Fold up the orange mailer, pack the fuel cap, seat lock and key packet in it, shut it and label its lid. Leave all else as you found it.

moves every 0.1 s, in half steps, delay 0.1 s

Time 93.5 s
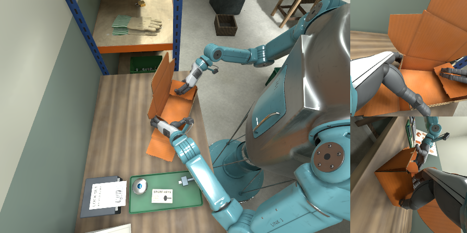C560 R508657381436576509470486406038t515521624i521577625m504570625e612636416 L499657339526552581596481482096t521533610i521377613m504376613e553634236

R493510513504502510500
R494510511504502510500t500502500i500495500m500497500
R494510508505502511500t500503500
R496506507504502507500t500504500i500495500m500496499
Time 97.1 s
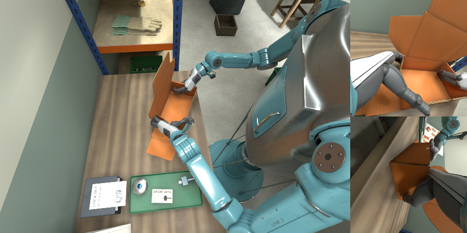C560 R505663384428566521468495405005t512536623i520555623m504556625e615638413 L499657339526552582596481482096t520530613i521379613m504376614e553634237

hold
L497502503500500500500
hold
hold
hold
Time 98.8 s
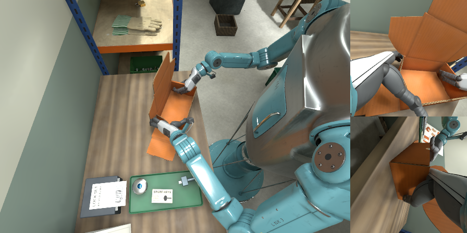C560 R505663385428566521468495405005t512536623i520555622m504556624e615638413 L499656339525552582596481482096t515537605i521370607m504370608e553634237

L492504486498502504500
L489500477498504504500t496500500
L485498464497508508500
Ri500499500 L480496453496510510500t498500501
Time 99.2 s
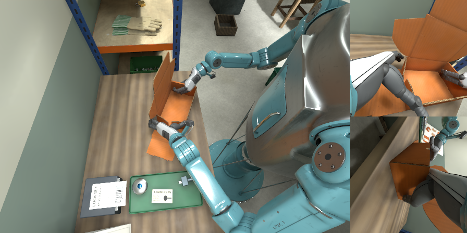C560 R505663385428566521468495405005t512536623i520555622m504556624e615638413 L498657336525554580597484481096t515537605i521370607m504370608e552632233

L479498449494512511500t501499501
L479500449494512511500
L480500447494512511500
Ri500498499 L483500456497508508500
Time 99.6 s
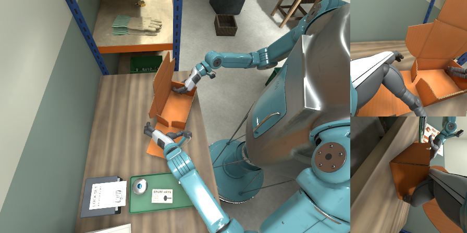C560 R505663385428566520468494405005t512536623i521556623m504556624e615637413 L495656326526559577596490475096t514537606i521370607m504370608e548624223

L488500478498504504500
hold
L497502503
hold
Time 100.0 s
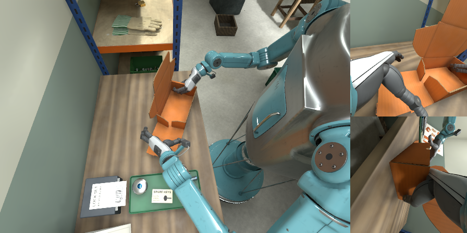C560 R505663385428566520468494405005t512536623i521556623m504556624e615637413 L493656319527562574595495470096t515536606i521370607m504370608e547619219

hold
hold
hold
L496502501
hold
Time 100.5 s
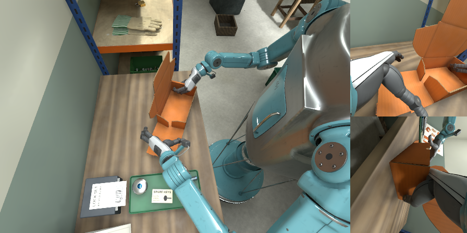C560 R505663385428566520468494405005t512536623i521556623m504556624e615637413 L493656319527562574595494470096t515536606i521370607m504370608e547619219

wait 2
L499504501t500495505i500505504m500505504
L497506500500498500500t500489510i500510509m500511509
L497506500503496500500t500489510i500512510m500512510
L497504500t500491507i500512509m500512509
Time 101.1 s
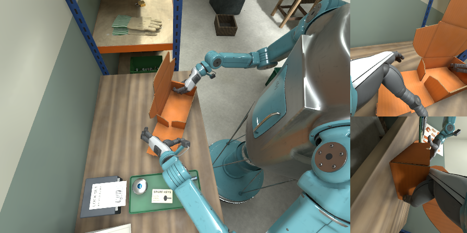C560 R505663385428566520468494405005t512536623i521556623m504556624e615637413 L492656319527562574595494470096t515532610i521374611m504374612e547619219

L497504500503498500500t500493504i500514509m500512508
L497504500501498501500i500513507m500513507
L499506499501496501500t500496502i500513506m500512505
L499504499503496500500t500496502i500514503m500512502
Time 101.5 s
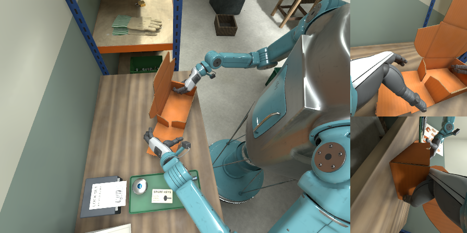C560 R505663385428566520468494405005t512536623i521556623m504556624e615637413 L492657319525560576596495472096t515523617i521387621m504387622e548619218

L497504500t500493504m500511501
L497506500503498500500t500492504i500509500m500512500
L499506499t500491504i500510500m500512500
L499504499501496501500t500488503i500513500m500512500
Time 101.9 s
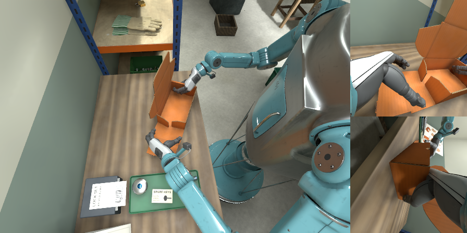C560 R505663385428566520468494405005t512536623i521556623m504556624e615637413 L492657318523559577596496474096t515517621i521403625m504402625e550620218

L496504498501496501500t500489502i500513500m500512500
L497506500503496500500t500491501i500512500m500512500
Lt500490500i500512500m500512500
L499504499503498500500t500489500i500511500m500512500
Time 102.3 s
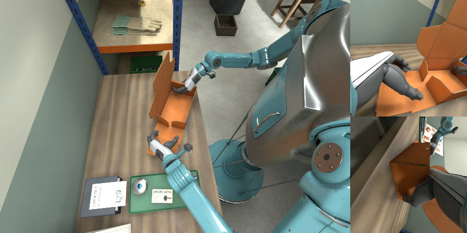C560 R505663385428566520468494405005t512536623i521556623m504556624e615637413 L492658318521558579597498476072t515504625i521418625m504416625e551621218

L497504500503496500500t500490500i500505500m500505500
L497506500t500490500i500504500m500505500
L499506499501498501500t500490500
L499504499501498501500t500489500
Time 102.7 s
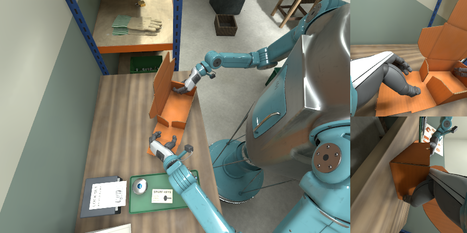C560 R505663385428566520468494405005t512536623i521556623m504556624e615637413 L492658317518557580598498479048t515491625i521429625m504428625e553622218

L497504500503496500500t500488500
L497504500t500498500i500502500m500502500
L497506500503498500500t501493498i500506499m500503499
L497506500501496501500t500498499i501500500m499500500
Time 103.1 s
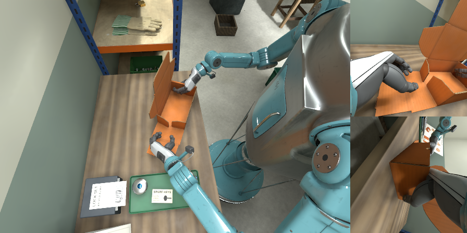C560 R505663385428566520468494405005t512536623i521556623m504556624e615637413 L492659317516555582598499481034t515479625i521431625m504431625e554622218

L499506499501496501500t501492499i500502500m500501500
L499504499503498500500t500500501i500497501m500498501
L497504500503498500500t500499500i499500500m501500500
L497506503503496500500t499502501i500498500m500499500
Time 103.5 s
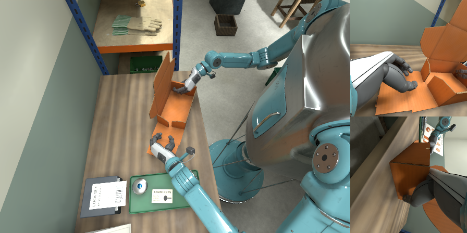C560 R505663385428566520468494405005t512536622i521556623m504556625e614637413 L492659316514554583598501483027t516474624i521433625m504432625e556623218

L499512523501496501500
L502518542498494504500
L504518554498492504500
L509518553498492504500
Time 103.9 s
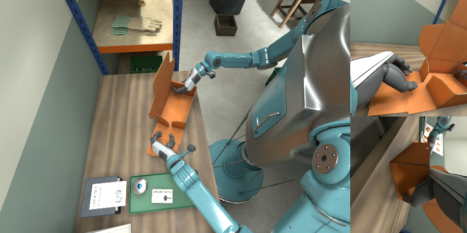C560 R505663385428566520468495405005t512536622i521556623m504556624e614637413 L492661321511553584599503486030t515476625i521431625m504431625e559629223

L520514547498494504500
L531508545500494506500
L530504546501492504500
L523504550501492504500
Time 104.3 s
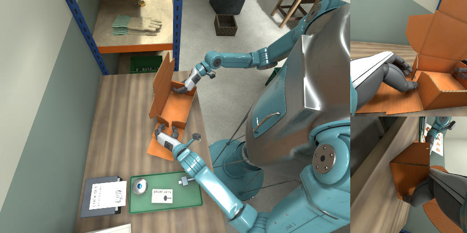C560 R505663385428566520468494405005t512536622i521556623m504556625e614637413 L495664329506554584599505490031t515476625i521431625m504431625e568638236

L510504554500494506500t501500499
L497502555500494506500
L483502555500492503500
L475502549500492503500
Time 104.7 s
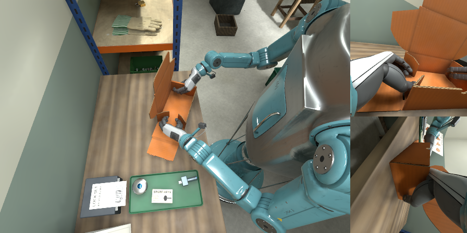C560 R505663385428566520468494405005t512536622i521556623m504556625e614637413 L499664341498554584599510496030t515475624i521431625m504431625e576643250

L479502531
L493502507
R500528497 L509502475500506497500m500498500
L520502445500510494500t500500501
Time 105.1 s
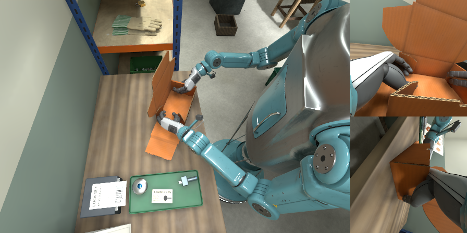C560 R505663385428566521468495405005t512535623i521555623m504555624e614637413 L496664347494554584599511500029t515476624i521431625m504432625e576645258

L509500428499510493500m500498501
L488500426499510493500
L463498435499512493500
L449498446499510493500m500501500e411448421
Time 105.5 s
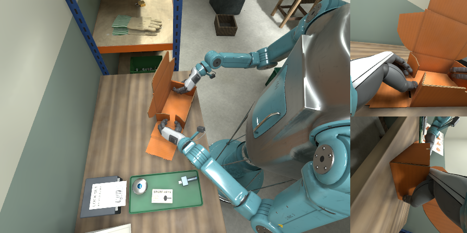C560 R505663385428566521468495405005t512535623i521555623m504555624e614637413 L498664334502554584599507493030t515476625i521431625m504430626e572640241

L460500466500506494500e439462453
Le478484482
hold
hold
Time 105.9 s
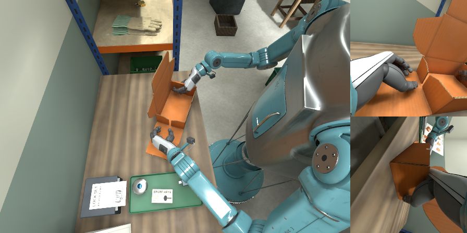C560 R505663385428566521468495405005t512535623i521555623m504555624e614637413 L491663326508554584599504488030t515476625i521431625m504431626e560633230

L499502501
hold
L497492497494510506500
L495476489485526514500
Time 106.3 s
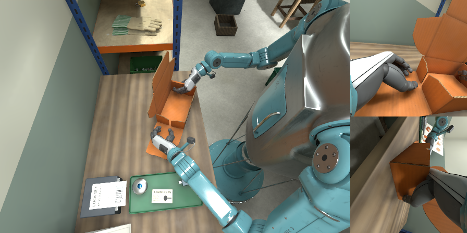C560 R505663385428566521468495405005t512535623i521555623m504555624e614637413 L491663326508554584599504488030t515476625i521431625m504431626e560633230

L492464483480538519500
L492462480477544522500
L492462477477544522500
L491462476477542522500
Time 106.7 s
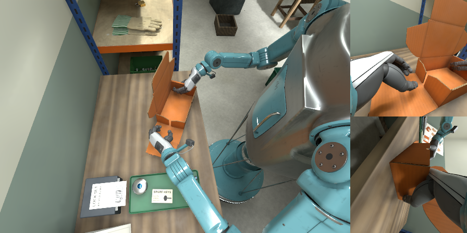C560 R505663385428566521468495405005t512535623i521555623m504555624e614637413 L491657323519566573592513464030t515476625i521431625m504431626e545619220

L492462477477542522500
L495462480478544523500
R501528499500496506500 L495468480484544526500
R500528500496496507500 L495474477488544531500
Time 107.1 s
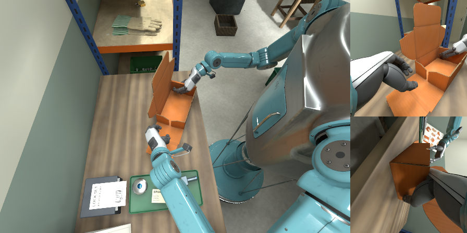C560 R505663385428566521468495405005t512535623i521555623m504555624e614637413 L490650317526581553574518435030t515476625i521431625m504431626e535605217

R501528501493498507500 L494484476493540534500
R501528501491498508500 L492490477501536533500
R501526501491496508500 L494500476506532533500
R503526500491496508500 L494504476509532536500
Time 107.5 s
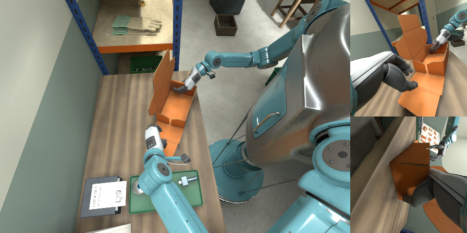C560 R505663385427566517468489406005t512535623i521555622m504556624e615637414 L489646311520589542547529416030t515476625i521431625m504431626e534603216

R501526499494498508500 L492508474510532537500
L492510474515532539500
L492514472517532539500
Rt504513496i500497499m500495498 L492514472517532539500
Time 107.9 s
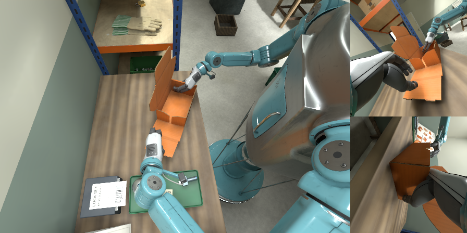C560 R505663386426565514468483407005t512535623i521555623m504556624e616636416 L488647306506589546517544412030t515476625i521431625m504431626e538606215

L491514470516532540500
L489514471516532540500
Rm501495498 L492512477513526531500
hold
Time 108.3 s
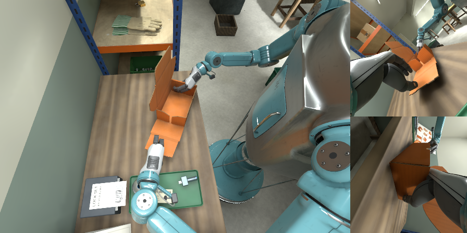C560 R505663386426565514468483407005t512535623i521555623m503556624e616636416 L486649300493582557483555418030t515476625i521431625m504431626e541612217

hold
hold
L497528500497500500500
L499550501
